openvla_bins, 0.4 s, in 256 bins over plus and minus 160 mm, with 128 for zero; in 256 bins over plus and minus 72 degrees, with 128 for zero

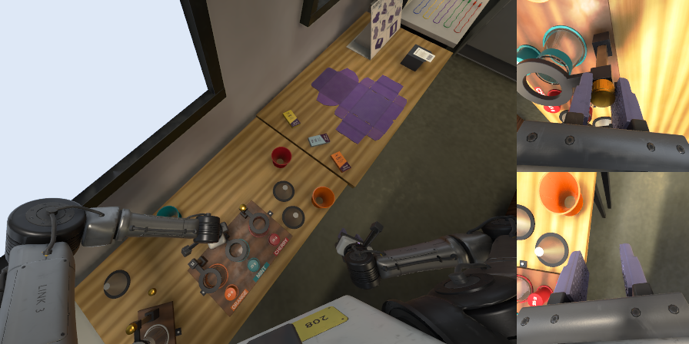R 316 228 698, 23 -16 96, 91 39 -15, 40. L -151 233 747, 0 37 93, -44 -84 33, 26. Base. Head -20 69. Camera 962, 0 -36 -93

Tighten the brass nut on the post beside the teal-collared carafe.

128 128 128 128 128 128 108 127 128 127 127 128 129 111 128 128 128 128 128
